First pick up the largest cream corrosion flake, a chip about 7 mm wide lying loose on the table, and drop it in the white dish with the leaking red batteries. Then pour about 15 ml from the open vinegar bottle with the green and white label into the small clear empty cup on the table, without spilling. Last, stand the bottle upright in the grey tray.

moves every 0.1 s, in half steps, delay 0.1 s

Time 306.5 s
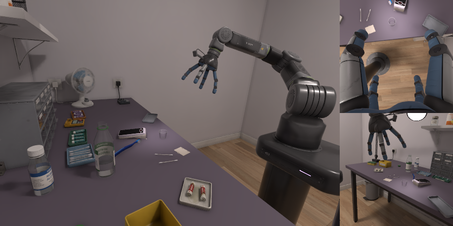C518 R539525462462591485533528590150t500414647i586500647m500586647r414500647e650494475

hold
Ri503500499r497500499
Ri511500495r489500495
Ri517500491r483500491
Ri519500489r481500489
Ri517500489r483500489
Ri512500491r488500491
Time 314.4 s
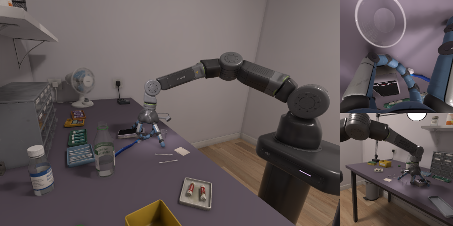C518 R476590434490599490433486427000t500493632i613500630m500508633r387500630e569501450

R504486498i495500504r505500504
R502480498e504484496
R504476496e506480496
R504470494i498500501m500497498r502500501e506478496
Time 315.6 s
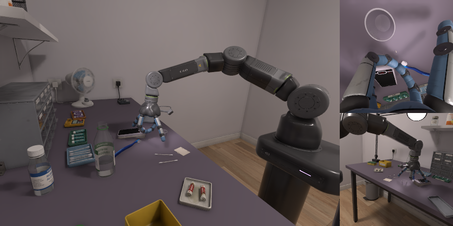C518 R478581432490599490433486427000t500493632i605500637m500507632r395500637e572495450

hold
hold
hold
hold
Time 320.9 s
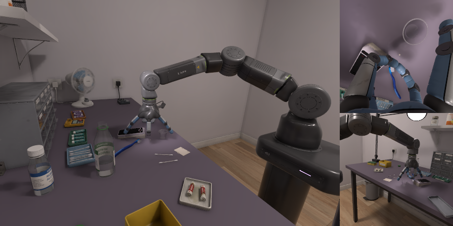C518 R480581431499599511510511401000t500495633i607500635m500507632r394500636e567496444

Rr501500501
Rt500502498
Rr499500500
R502508500496498500500t500499499i503500498m500500499r498500498
R504518500490498499500t500493500i506500496m500505500r494500495
R508526500486498499500t500490500i509500493m500508500r491500493
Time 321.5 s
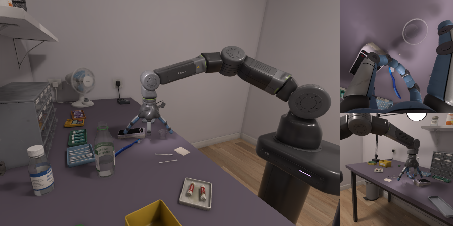C518 R480581431499600510511510401000t500494633i606500636m500508632r394500636e568496444

R508530498486500497500
R506530498488500497500i505500496
R504530500490500499500t500499500r499500499
R502528500
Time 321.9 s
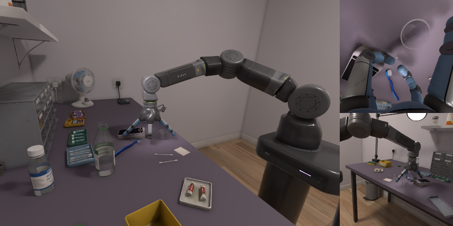C518 R481586431500600502511502401014t500485633i614500629m500515632r386500629e568499447

R502524500
R500520498r498500498
R500518500
R500512500
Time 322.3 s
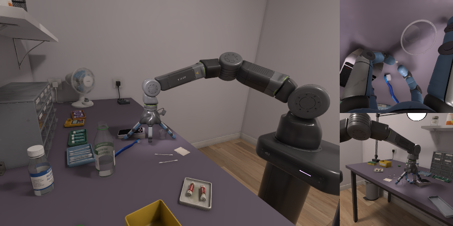C518 R482590431500600500511500401014t500485633i615500629m500515632r387500631e568502448

hold
hold
Rt500504500m500496500r498500498
hold
Rt500504500m500496500
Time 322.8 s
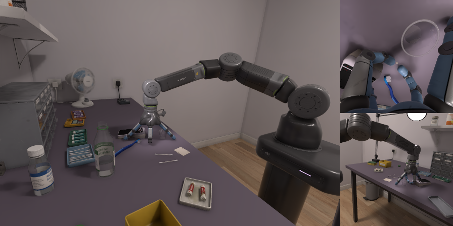C518 R482590431500600500511500401012t500486632i615500629m500514632r387500631e568502449

Rt500504501m500496501
Rt500504501m500496501
Rt500504501m500496501
Rt500504501m500496501
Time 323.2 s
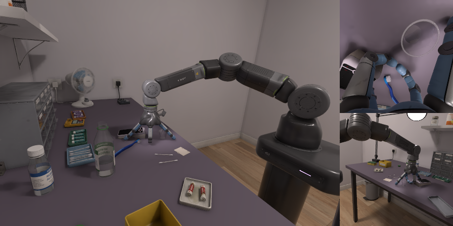C518 R482590431500600500511500401001t500492632i615500629m500509632r388500631e568502449

Rt500500499m500499499r498500498
Rt500501499i496500503m500498498r500500499
Rt500501498i495500505r501500501
Rt500501499i494500505r501500501
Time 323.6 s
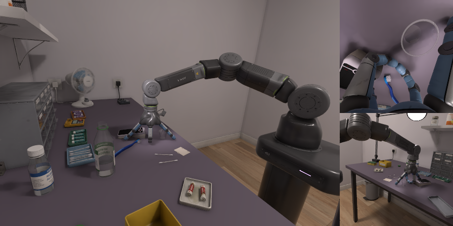C518 R482590431500600500511500401000t500493632i614500630m500508632r389500632e568502449

Ri494500504
hold
R500504500i495500504r501500501
hold
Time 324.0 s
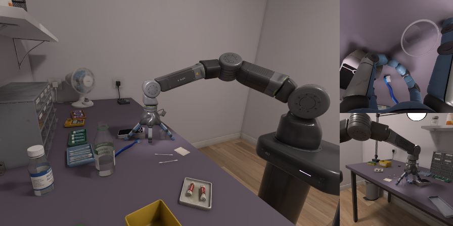C518 R482590431500600500511500401000t500493632i609500633m500508632r389500633e568502449

hold
R500496500
R500490500
R500482500
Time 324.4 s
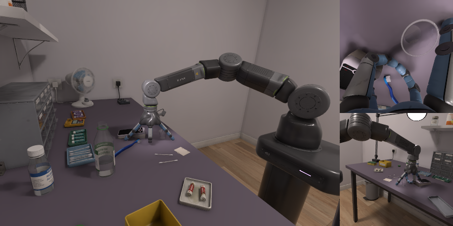C518 R482590431500600500511500401000t500493632i609500634m500508632r390500633e568502448

R500478500i498500501
R500468500
R500460500i499500500e504478494
R500454500e506476492
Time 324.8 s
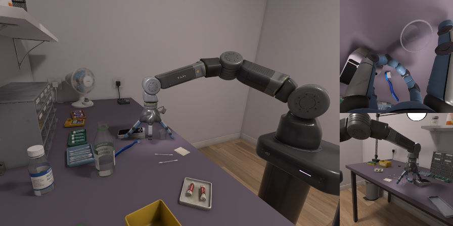C518 R482586431500600500511500401000t500493632i606500636m500508632r390500634e568501449

R500456500e504476492
R500468500
hold
hold
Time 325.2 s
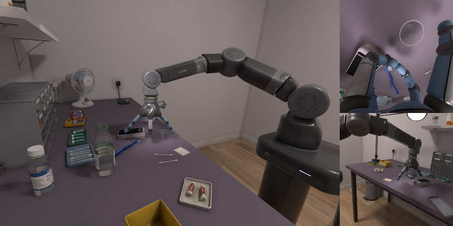C518 R482580431500600500511500401000t500493632i605500636m500508632r390500634e569497448

hold
hold
R504482492
R509464482
R520442459502502500500
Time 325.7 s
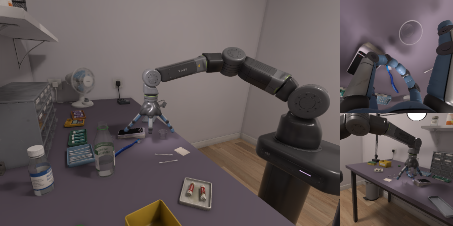C518 R482578430500600500511500401000t500493632i605500636m500508632r390500634e570496448

R532436438
R545442410504506500500
R556456393504508498500e522438473
R561472379500510498500e520444471
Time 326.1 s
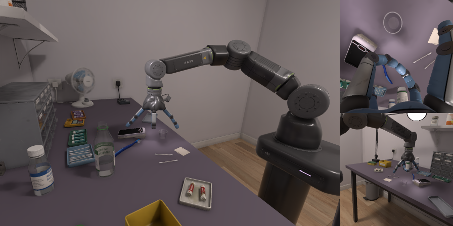C518 R487569420499600502509502400000t500493632i605500636m500508632r390500634e573489446

R563482377496510498500e518452473
R563490377492510500500e517462479
R565494376488510499500e515468483
R565498376484510499500e513474487
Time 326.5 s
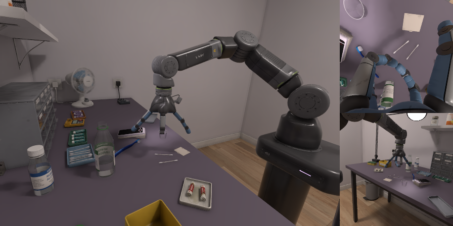C518 R497566400500600500504500400000t500493632i605500636m500508632r390500634e576481442

R565502378480510499500e511480489
R565508378478510499500
R565514378478510501500
R565524380476510501500
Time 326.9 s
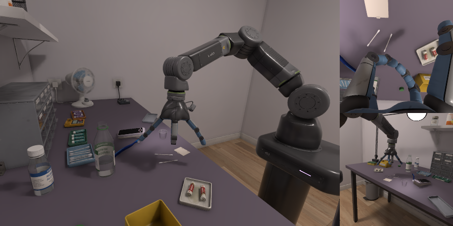C518 R508566380500599490498490401000t500493632i605500636m500508632r390500634e578477439

R563532381476510501500
R558544391474508500500
R552554401476508501500
R543560420482506501500
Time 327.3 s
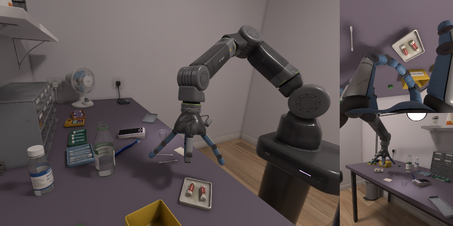C518 R518572360498597477493477403000t500493632i605500636m500508632r390500634e577476438

R532564440486504501500
R520560461
R513552477
R507534488
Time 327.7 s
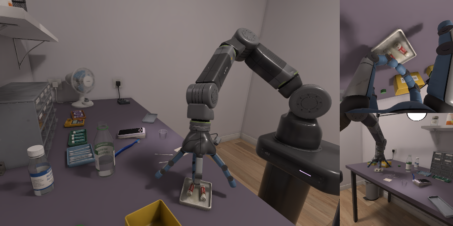C518 R523582351497595470490470405000t500493632i605500636m500508632r390500634e573479436

hold
R500506500
hold
hold
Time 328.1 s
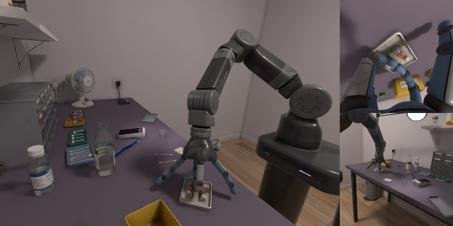C518 R524585350497595469490469405000t500493632i605500636m500508632r390500634e571481435

hold
Rm500499500
Rt500499500m500499500
Rm500501500
Rt500497500i501500500m500502500
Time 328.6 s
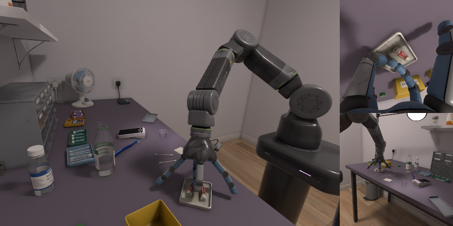C518 R524585350497595469491469405000t500493632i605500636m500508632r390500634e571481435

Rt500492500i505500497m500508500r497500498
Rt500491500i507500495m500508500r496500497
Ri507500495r496500496
Ri505500496
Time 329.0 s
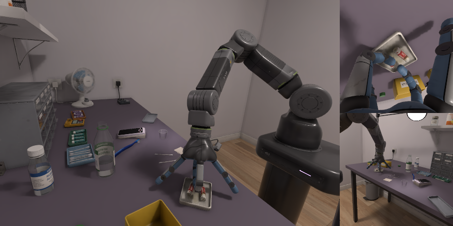C518 R524585350497595469491469405014t500485632i610500633m500514632r389500632e571481435

Rt500499501i503500497
Rt500499501r498500498
Ri502500498
Ri503500498
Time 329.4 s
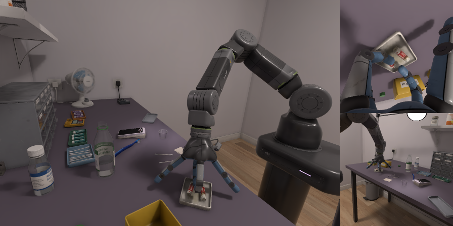C518 R524585350497595469490469405017t500483632i611500632m500516632r386500629e571481435

Ri503500498
Ri503500498
Rm500501500
Rt500499501
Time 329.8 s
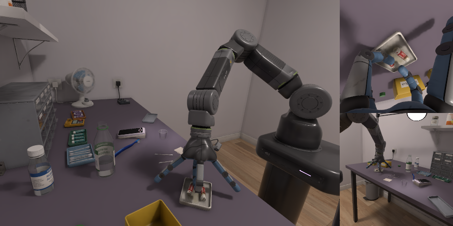C518 R524585350497595470490469405017t500483632i614500630m500516632r386500629e571481435

R500498500
R500482500
R500462500
R500440500
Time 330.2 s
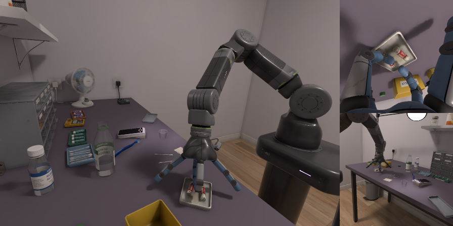C518 R524584350497595469490469405019t500482633i614500629m500517632r386500629e571481435

R500426500t500501499
R500430498
R500442500e524476501
R500464500
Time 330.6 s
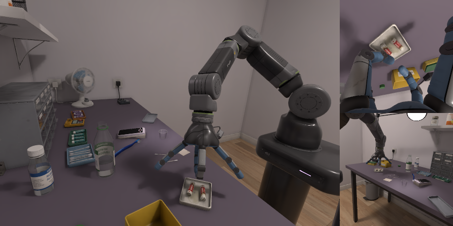C518 R524573350497595470491469405018t500483632i615500629m500517632r386500629e575477436

hold
hold
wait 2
Rt500497503i499500502m500503503r501500502
Rt500482512i492500507m500517512r508500507
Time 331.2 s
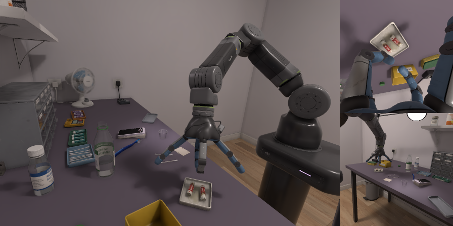C518 R524569350497595469491469405018t500483632i615500629m500517632r386500629e577475436

Rt500461517i482500513m500542518r518500513
Rt500443512i475500515m500554512r525500515
Rt500449503i479500511m500549503r522500512
Rt500467497m500534497
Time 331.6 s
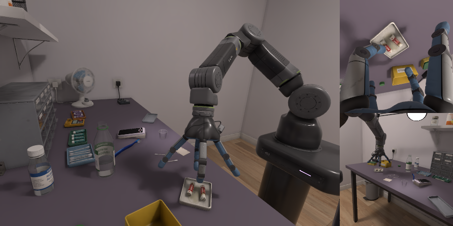C518 R524569350497595469491469405089t500447650i599500642m500552650r400500640e577475436

hold
Rm500508498
hold
R496494502502498504500t500509500i494500500m500495500r506500500
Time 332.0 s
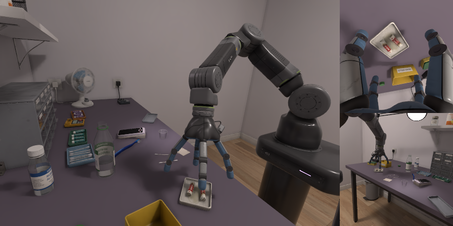C518 R524569350497595469491469405150t500414647i586500647m500585647r414500646e577475436

R488484507503492512500t500513500i489500500m500489500r512500500
R477470515507484522500i489500500m500489500r512500500
R465456522508474533500t500504501i497500501m500498501r503500501
R456444528512468543500t500510502i482500503m500483503r517500503
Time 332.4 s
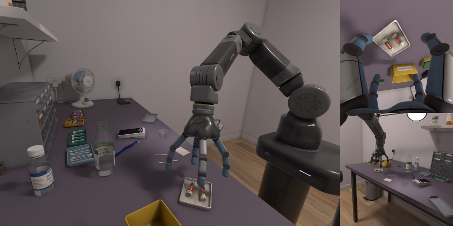C518 R522567351493595471495470405134t500426647i576500647m500576647r424500647e579473436

R448436531513462549500t500498499i497500499m500497499r503500499
R444434535517460553500t500498498i500500498m500500498r501500498
R440438537519460553500t500497498i504500498m500505498r496500498
R438442538523460553500t500513501i482500501m500483501r517500501
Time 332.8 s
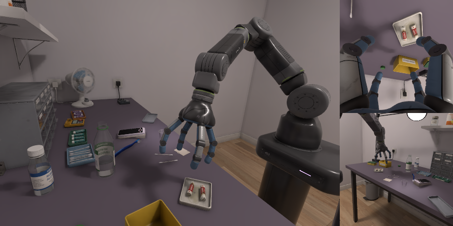C518 R514558355474593474521479405126t500427647i569500648m500569648r431500647e586468437

R436448540525462552500t500501500i501500500m500500499r499500500
R433458542529464552500m500503499
R431466542531464552500t500494499
R429478542535466550500
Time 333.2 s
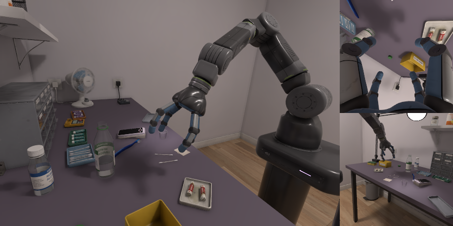C518 R502549362453586478545501411121t500430647i567500648m500567647r433500648e592464438

R429488542537468550500
R432498540537470546500
R438504538535474544500
R448508533532478536500
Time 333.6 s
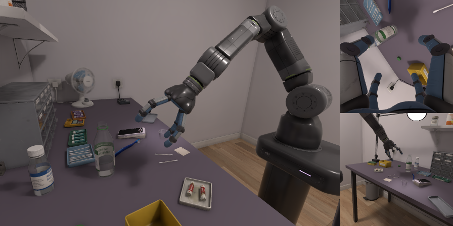C518 R490546369434573483556533424128t500428646i572500647m500572647r429500647e595460433

R461508524524484529500
R473506516517488521500
R483502509
hold
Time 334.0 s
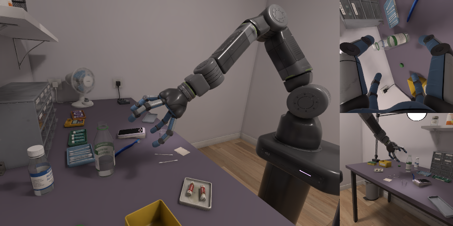C518 R483547374424563486556553436128t500428646i572500647m500572647r429500647e593460431

hold
R500500500
hold
R498502500t500505500i498500500m500497500r502500500
R488514497500500506500i496500500m500495500r504500500
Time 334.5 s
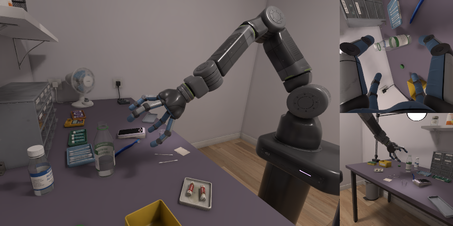C518 R482547374422561486555556438127t500428646i572500647m500572647r429500647e592461432

R474530496499500514500t500504500
R456550493497500524500t500499500i499500500m500499500r501500500
R442564491494500532500t500504501i494500501m500494501r506500501
R433574488492500538500t500499500i499500500m500499500r501500500e400646562
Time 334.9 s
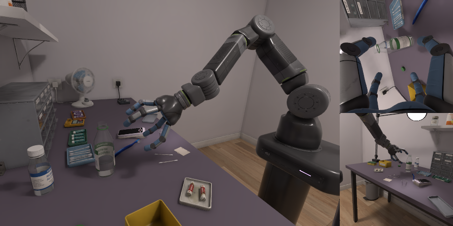C518 R477551374418555486551559438120t500432647i569500647m500568647r432500647e586467436

R429578484492500540500t500502500i495500500m500494500r505500500e405662549
R429578484492500540500t500507500i488500500m500488500r512500500e417676541
R431574486494500536500t500500499i501500500m500502500r498500500e432674530
R439564488494500528500t500498500e449642513
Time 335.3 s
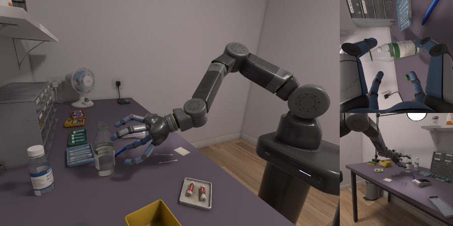C518 R465563371408536484538566435106t500437647i561500647m500559647r440500647e571492445

R444552491497500518500t500499499i500500499m500501499r500500499
R452540491499500510500t500505500i498500499r503500499
R460530492
R472518494500500502500t500505500i498500500m500497500r502500500
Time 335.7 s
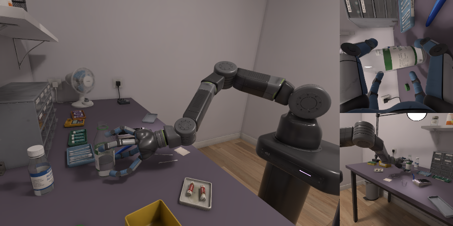C518 R456572369405527483531568434107t500438646i562500647m500561646r439500646e563511446

Rt500507500i492500500m500491500r508500500
Rt500499500i498500500m500498500r503500500
Rt500503500i492500500m500491500r509500500
Rt500498500i498500500m500498500r502500500
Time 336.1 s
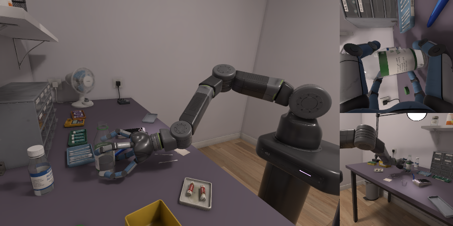C518 R453573369405526483530568434098t500442646i557500647m500556646r443500646e562514444

Rt500503500i495500500m500495500r505500500
Rt500505500i495500500m500495500r505500500
hold
Rt500505500i495500500m500495500r505500500
Rt500505500i495500500m500495500r505500500
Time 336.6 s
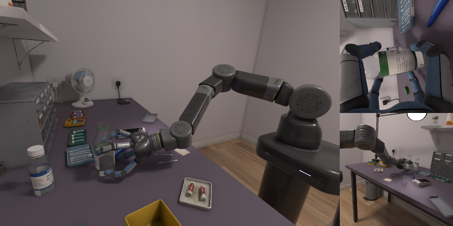C518 R453573369405526483530568434087t500446646i551500647m500550646r450500647e562514444

Rt500505500i495500500m500495500r505500500
Rt500505500i499500500m500500501r505500500
Rt500501500m500501500r500499500
Rt500504500i492500499m500492499r507500499
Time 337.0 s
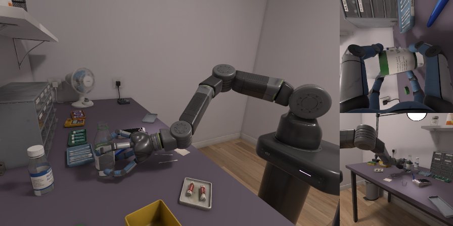C518 R453573369405526483531568434080t500451646i548500647m500547647r453500647e562514444

Rt500509499i484500497m500483497r515500497
Rt500514497i479501495m500478495r521500495
Rm501481495r519499495
Ri483504496m503483496r517497496
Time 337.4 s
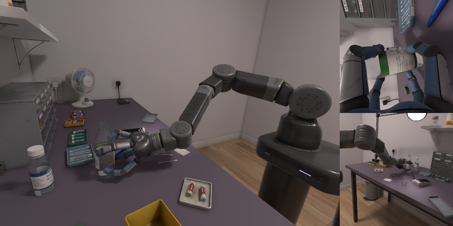C518 R453573369405526483531568434073t500454646i544498646m498543646r457502646e562514444

Rm504485496r516495496
Ri485505496
Ri485506496m505485496r515494496
hold
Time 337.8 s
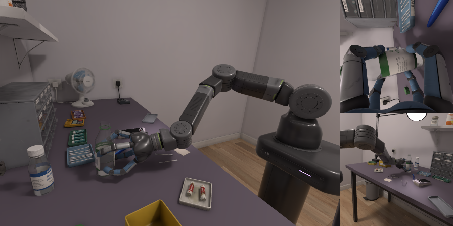C518 R453573369405526483531568434070t500455646i543497646m498541646r459503646e562514444

R502490504500500498500
R502472508500500496500i485507496m506485496r515493496
R505448520501504490500e518436503
R508428535501508484500e528404502
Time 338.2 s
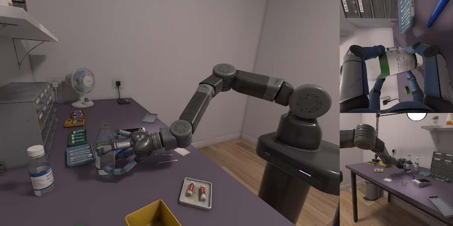C518 R454572369405527483531568434070t500456646i543498646m498542646r459502646e562513445

R517422555503516476500i485507496m507485496r515492496
R524428577502522470500
R531442590502528466500i485508496r515491496
R534452598500532466500
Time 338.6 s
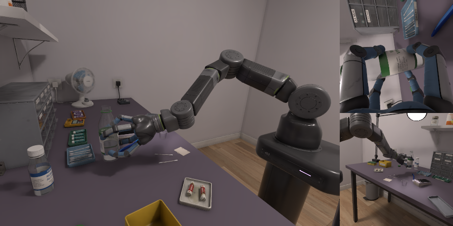C518 R456561377408538490534565432070t500456646i543498646m498542646r459502646e568497445

R543464593498532464500e557402481
R549472589498532462500
R555478581496530462500i485509496m508485496r515490496
R560484574494530462500
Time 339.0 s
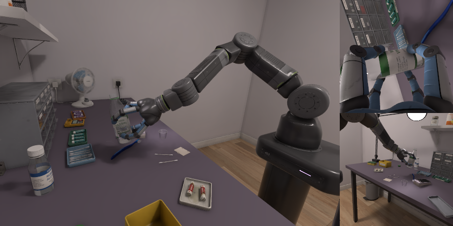C518 R462555393417555505533558426070t500455646i543498646m498541646r459502646e577480443

R564490568492528461500
R569494560490528459500
R573500556488526459500i485510496m509485496r515489496
R575502552486526459500
